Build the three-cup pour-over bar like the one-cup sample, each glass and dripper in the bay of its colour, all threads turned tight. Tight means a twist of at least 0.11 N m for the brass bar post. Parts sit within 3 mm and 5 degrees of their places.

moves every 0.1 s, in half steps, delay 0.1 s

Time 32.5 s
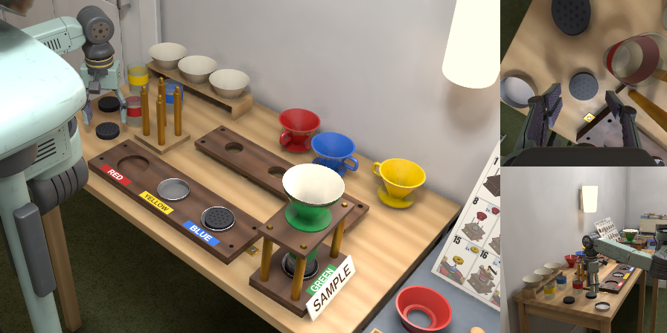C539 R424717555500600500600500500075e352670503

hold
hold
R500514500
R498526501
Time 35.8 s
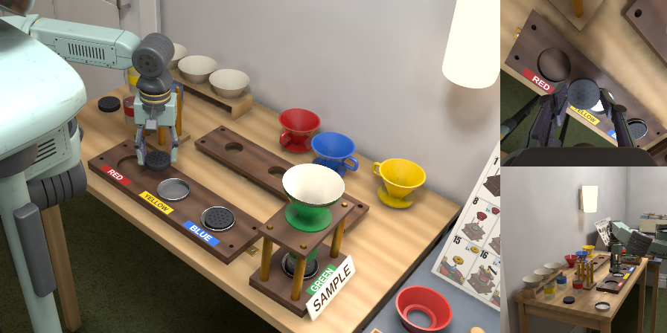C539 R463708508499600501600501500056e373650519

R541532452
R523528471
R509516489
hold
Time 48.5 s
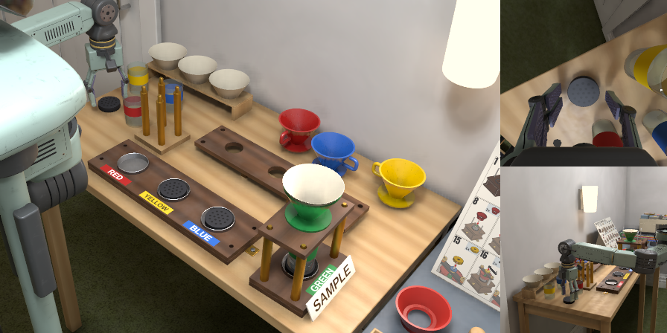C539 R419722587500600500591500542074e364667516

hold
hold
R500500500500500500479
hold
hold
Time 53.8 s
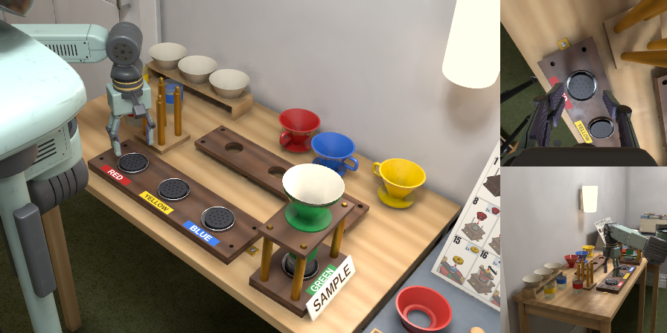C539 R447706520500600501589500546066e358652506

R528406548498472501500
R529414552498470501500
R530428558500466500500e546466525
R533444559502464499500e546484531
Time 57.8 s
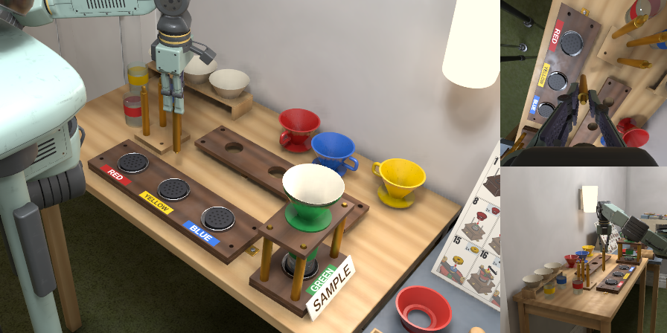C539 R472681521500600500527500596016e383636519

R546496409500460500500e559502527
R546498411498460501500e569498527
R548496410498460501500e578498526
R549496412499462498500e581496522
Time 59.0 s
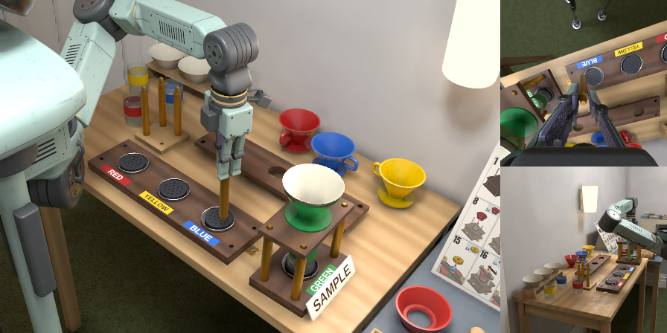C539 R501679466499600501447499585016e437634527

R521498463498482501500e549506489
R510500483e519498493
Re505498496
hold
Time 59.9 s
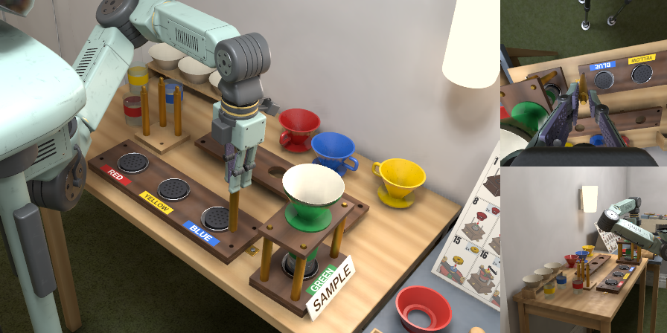C539 R506679457500600500436500577016e448636524

R499536502
R501544502
R501540502
R500528500
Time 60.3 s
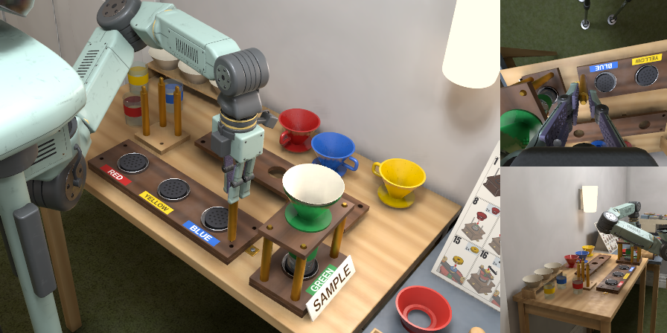C539 R505686457499600500436500577016e448638526

R500518500
R500514500
hold
R500502500
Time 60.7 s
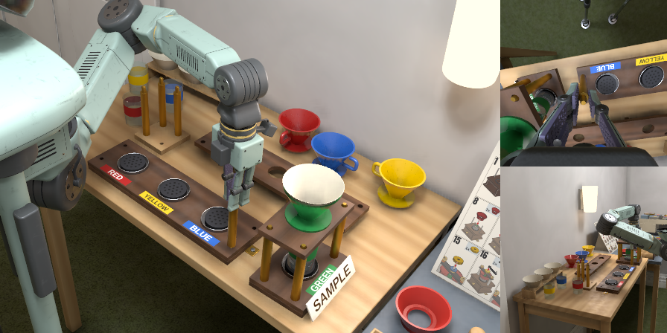C539 R505691457500600500436500577016e448640526

hold
hold
R501500502502542499500
R501500502502584499500e526548512
R501500502500608500500
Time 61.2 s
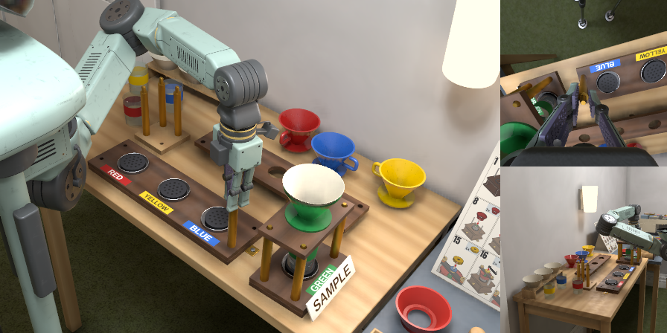C539 R505691457500600500443500582016e449641527

R501500502500610500500e515532508
R499500502500606500500e503510503
R499500502500606500500e496498501
R499500502500608500500e496496499
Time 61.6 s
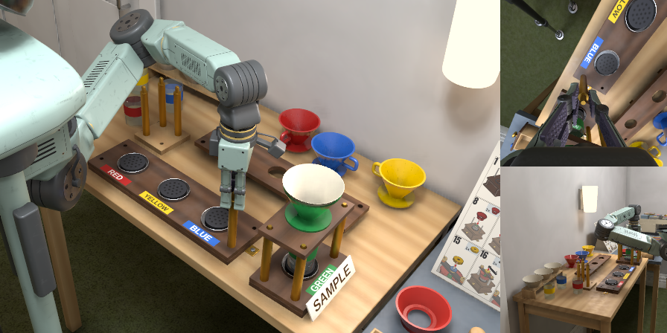C539 R505691457500600500524500597016e453649528

R499500502500610500500e498502501
R499500502500608500500e496498501
R499500502500610500500e498500501
R499500502500608500500e494496502
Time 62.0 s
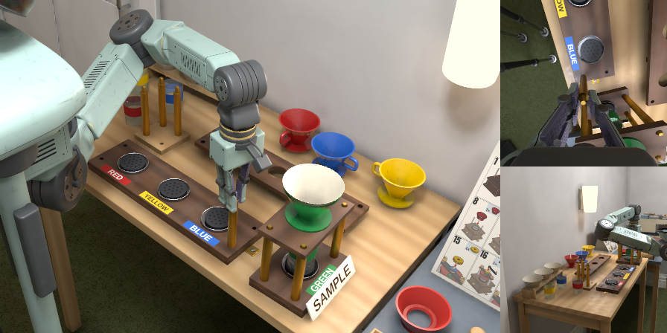C539 R506691457500600500585500553016e453649528

R499500502500608500500e502508501
R499500502500608500500e502504499
R499500502500610500500e499498498
R499500502502608499500e500500500
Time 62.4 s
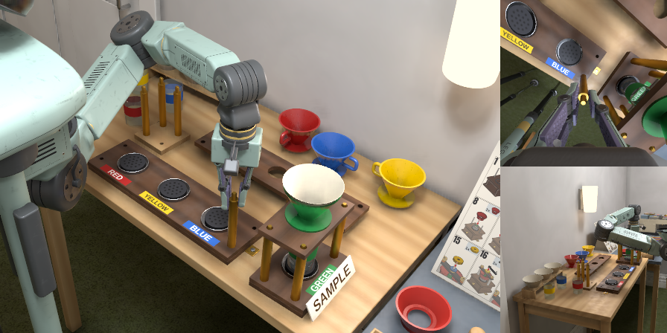C539 R506691457500600499598500478016e453650528

R499500502502608499500e498494499
R499500502500606500500e496498501
R499500502500606500500e498496499
R499500504502608499500e498496499
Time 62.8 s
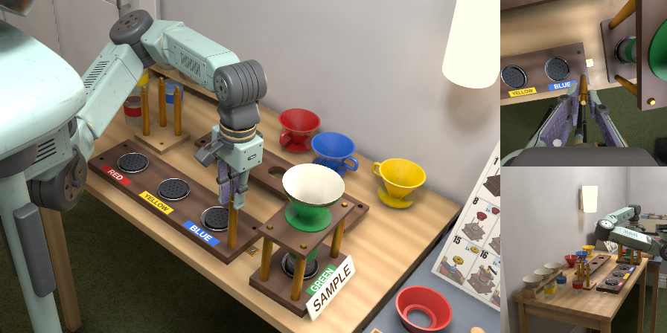C539 R506691457500600499556499417016e453649528

R499500504502608499500e500500500
R499500504502608499500e496494499
R499500504502608499500e504508501
R499500504502608499500
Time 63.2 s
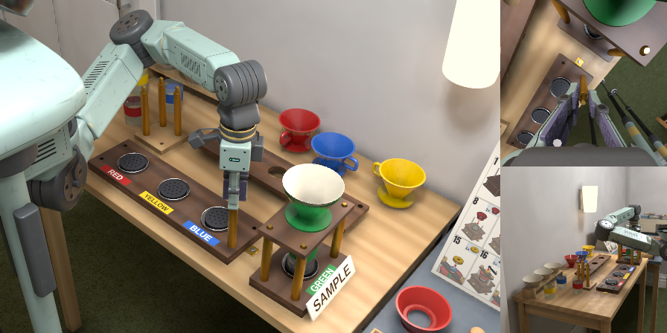C539 R505691457500600499483499401016e453649528

R499500504502602499510
R499500504500566500500
R499502502500528500500
R500500500
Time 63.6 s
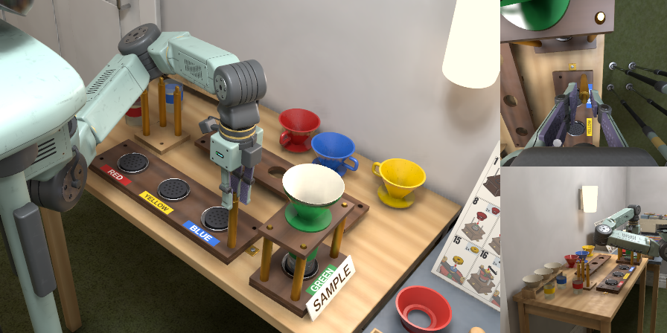C539 R505691458500600499432499427026e456657529

hold
hold
hold
R500500500500454500500e485470498
R500500500500408500500
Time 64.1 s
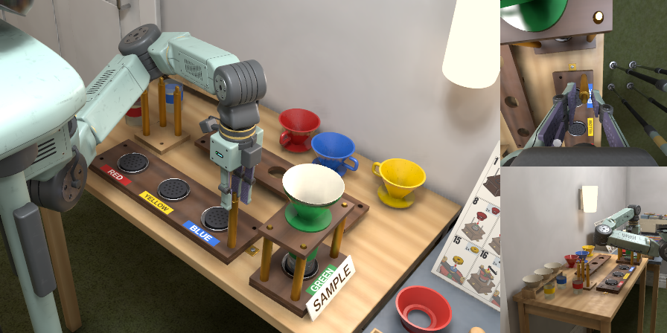C539 R505691458500600500432500427026e457657529

R500500500500384500500
R499500498500382500500
R500500500500382500500
R500500500500382500500e479460491
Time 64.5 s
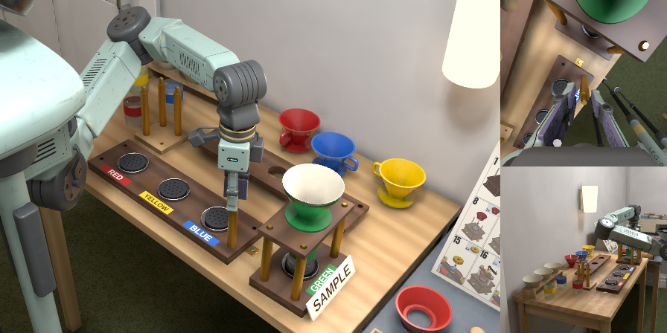C539 R505691457500600500496500400026e451646528

R500500500500384500500e488478495
R500500500498384501500e496494499
R500500500500384500500e501506504
R500500500500384500500e505514505
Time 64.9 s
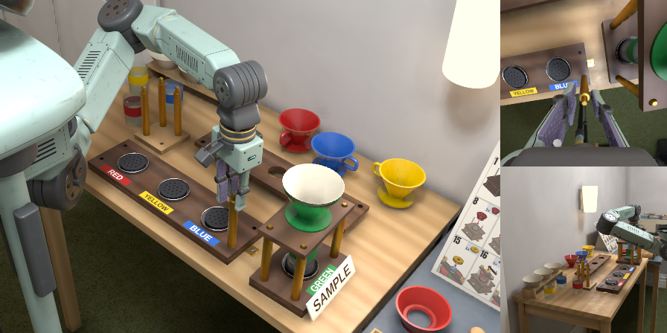C539 R505691457500600500571500430026e448640526

R502500499500382500500e500500500
R502500499500384500500e500498500
R500500500500382500500e495492497
R500500500500382500500e498496499
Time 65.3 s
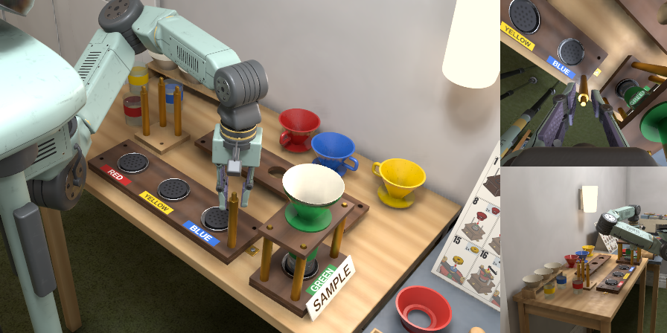C539 R506691457500600500600500504026e448640527

R500500500500384500500e502506501
R500498500500382500500e507514504
R500500500500382500500e500500500
R500500500500384500500e499496498
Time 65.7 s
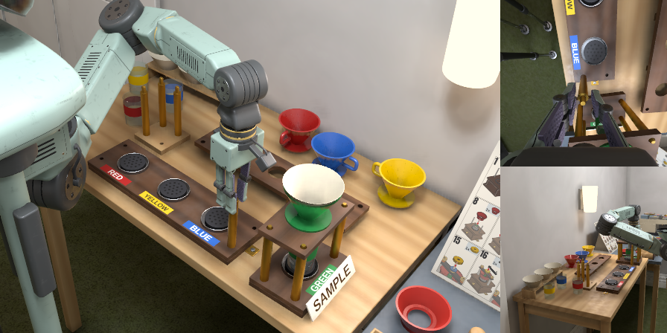C539 R506691457500600500563500577026e449641527

R500500500502382499500e502502499
R500500500500384500500e499498498
R502500499500384500500e500498500
R500500500500382500500e502504501
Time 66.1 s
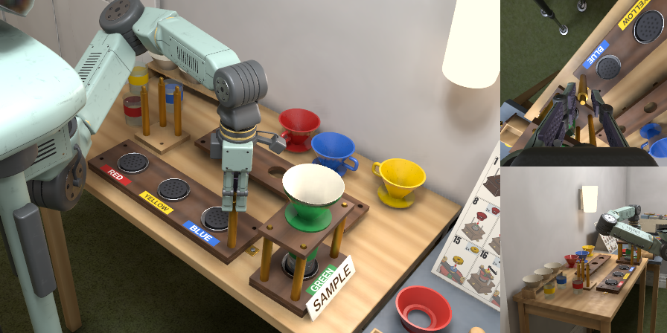C539 R506691457500600500487500599026e449641527

R500500500500384500500e500500500
R500500500500384500500e500500500
R500500500500382500500e497490497
R499500498500382500500e497492497
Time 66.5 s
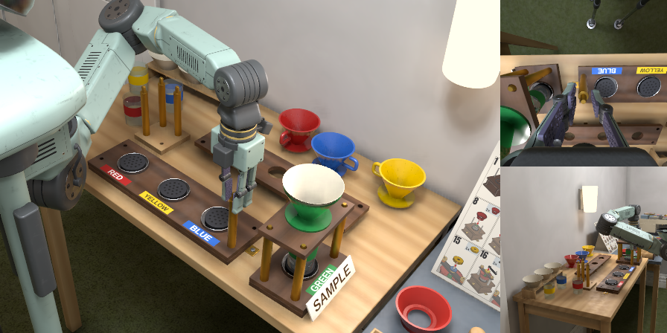C539 R506691457500600500418500557026e449640527

R500500500500384500500e487474491
R500500500500392500500e485470490
R500500500500430500500e490482494
R500500500500472500500
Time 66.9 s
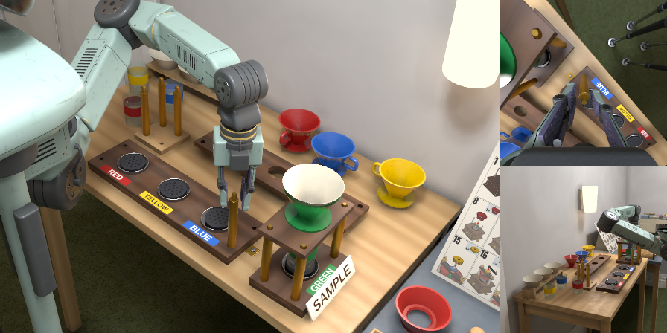C539 R506691457500600500401500489026e446636525

hold
R500500500500500500474
R500500500
hold
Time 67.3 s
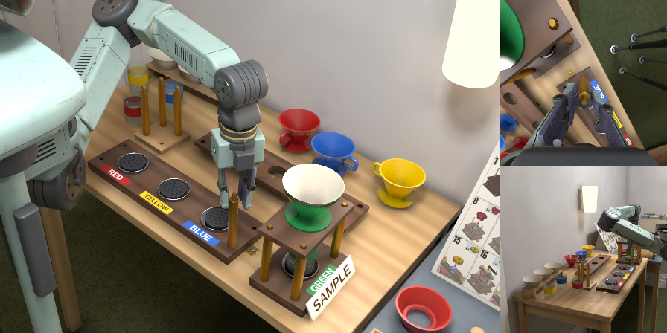C539 R506691457500600500405500468025e446636525

hold
hold
hold
hold
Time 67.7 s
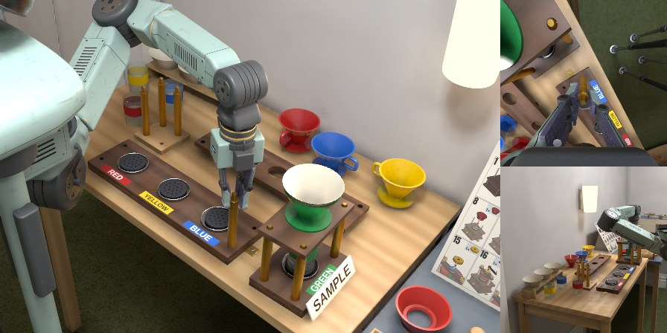C539 R505691457500600500405500468017e446636525

hold
R502500501500546500500
R502500501500592500500e527552515
R502500501500616500500
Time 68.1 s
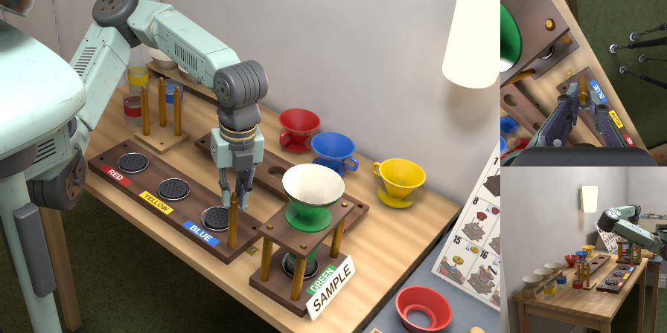C539 R505691457500600500405500470016e447637525

R502500499500616500500
R502500499499618498500e523544508
R502500499500618500500e512522505
R502500499498616501500e501504502
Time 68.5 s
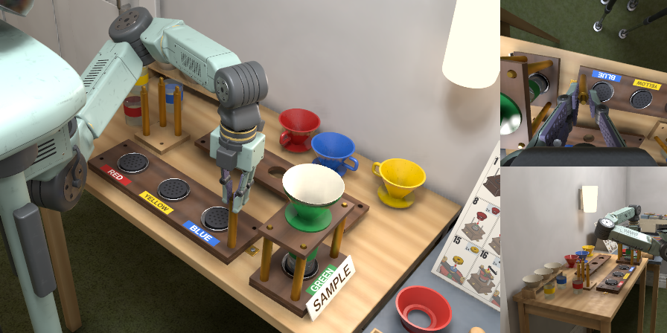C539 R506691457500600501417499556016e453648528

R500500500498616501500e496500501
R500500500500618500500e501504502
R500500500500618500500e498500501
R501500502500616500500e501506502
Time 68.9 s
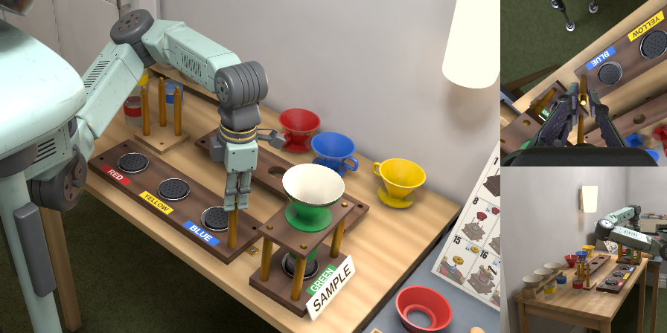C539 R506691457500600500485500599016e453649528

R501500502500618500500e500502500
R500500500500618500500e500500500
R501500502500618500500e498496499
R501500502500616500500e498498501
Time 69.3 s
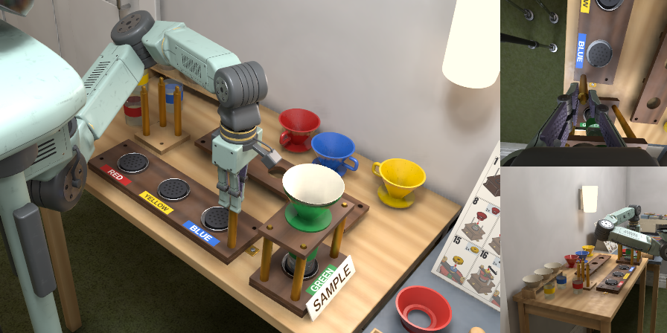C539 R506691457500600500563500577016e453649528

R501500502500616500500e498498501
R501500502500618500500e502504499
R501500502500614500500e499498498
R501500502500616500500e502502499
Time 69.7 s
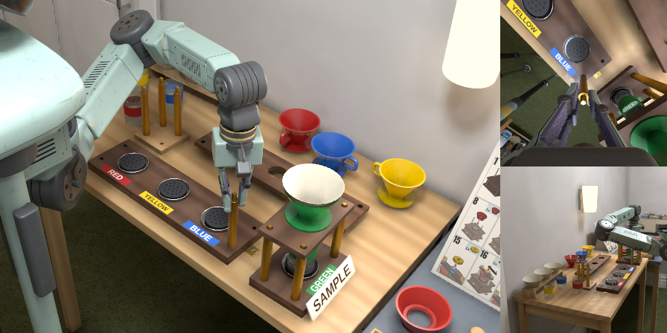C539 R506692457500600500600500506016e453649528

R501500502500616500500e502500499
R501500502502620499500e500500500
R501500502502618499500e499496498
R501500504500616500500e498496499
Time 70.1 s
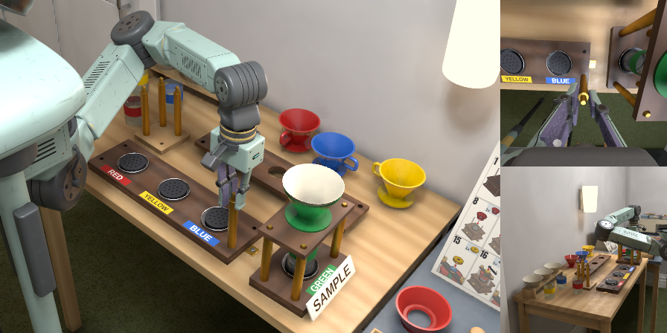C539 R506692457500600499579500438016e453650528

R503500503500616500500e498494499
R502500501500616500500e502500499
R502500501501616498500e500500500
R502500501499618498500e507514502
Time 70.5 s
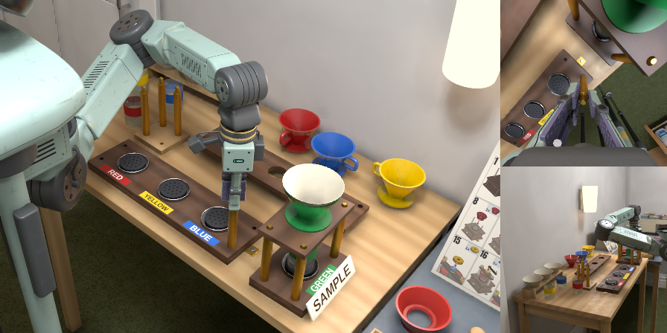C539 R505692457499600500498500400016e453649528

R502500501499610498510
R502500501500572500500
R501500502500530500500
hold
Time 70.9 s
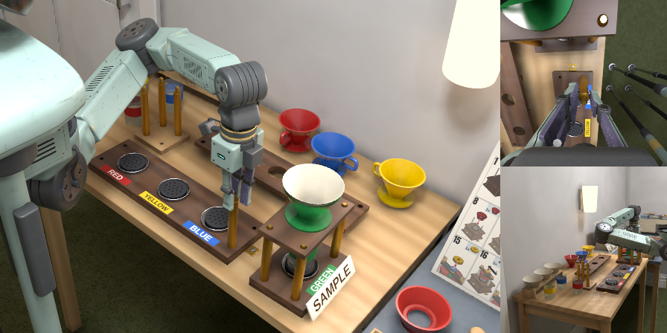C539 R506692457500600499433499425024e456654529

hold
hold
R500500500500454500500
R500500500500408500500
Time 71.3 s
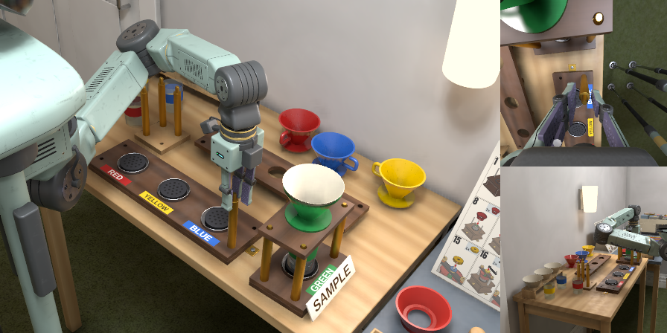C539 R506692457500600500431500427027e456654529

R500500500502384499500e470436489
R499500498500382500500
R500500500500384500500e476456490
R500500500498382501500e484472494
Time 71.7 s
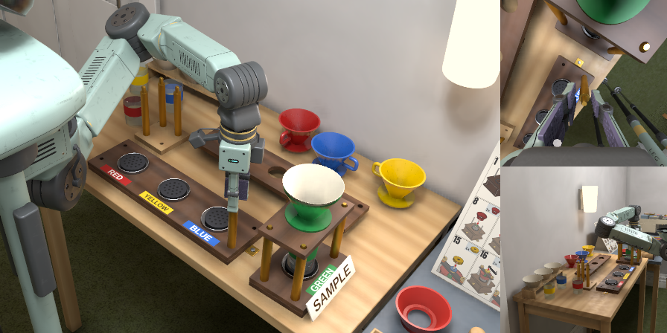C539 R506692457500600500496500400026e450644527

R500500500500384500500e496492499
R500498500500382500500e502504501
R500500500500382500500e500500500
R500500500500384500500e498500501
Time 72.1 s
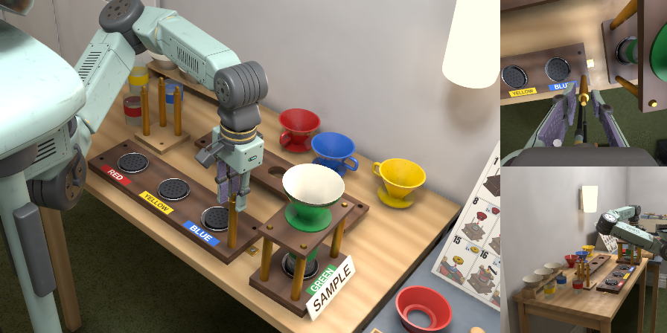C539 R506692457500600500564500423026e449641527

R500500500500382500500e502506501
R500500500500382500500e500500500
R500500500500380500500e500498500
R500500500500384500500e502504501
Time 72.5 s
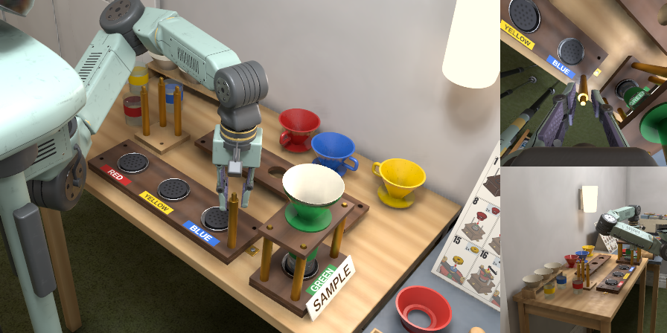C539 R506692457500600500600500506026e449641527

R500500500500384500500e498498501
R500500500500382500500e500500500
R500500500500382500500e502504499
R500500500500382500500e499498498
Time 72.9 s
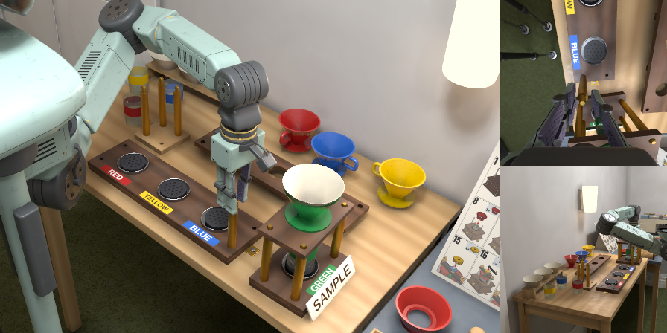C539 R506692457500600500564500577026e449640527

R500500500500384500500e499498498
R500498500500382500500e502504501
R500500500500384500500e499498498
R500500500500380500500e500500500
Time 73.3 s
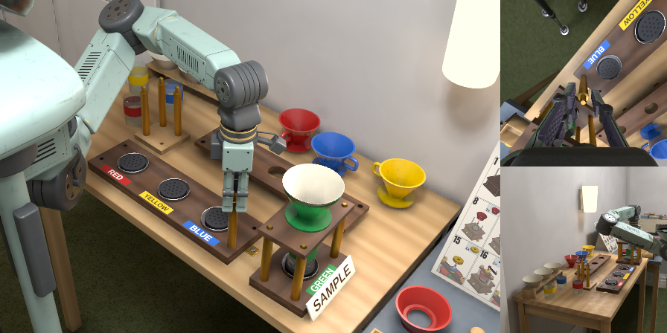C539 R506692457500600500486500599026e449641527

R500500500500384500500e504506501
R500500500500384500500e500500500
R500502500500384500500e499498498
R500500500500384500500e492484494
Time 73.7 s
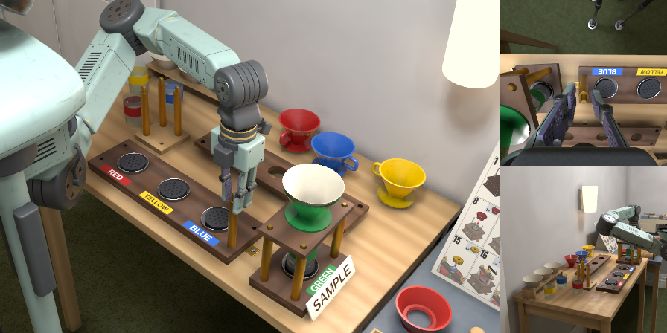C539 R506691457500600500423500564026e449641527

R500500500500382500500e495490497
R500500500500390500500e492482494
R500500500500430500500
R500500500500470500500
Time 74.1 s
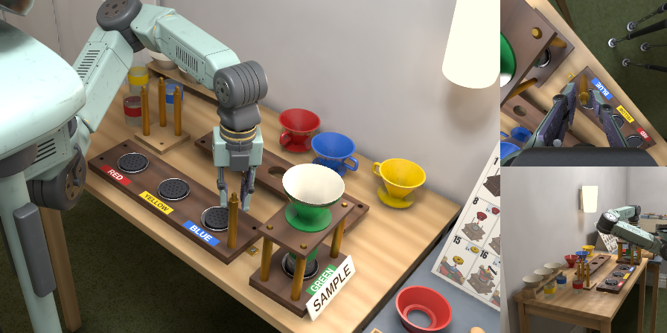C539 R506692457500600500402500479026e447638526

hold
R500500500500500500474
hold
hold
hold
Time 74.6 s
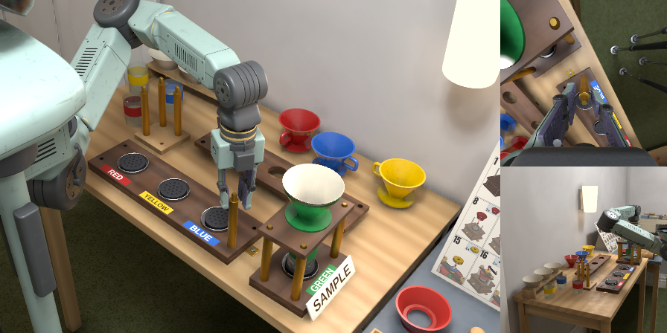C539 R506692457500600500406500466026e447636525

hold
hold
hold
hold
R502500501500500500500
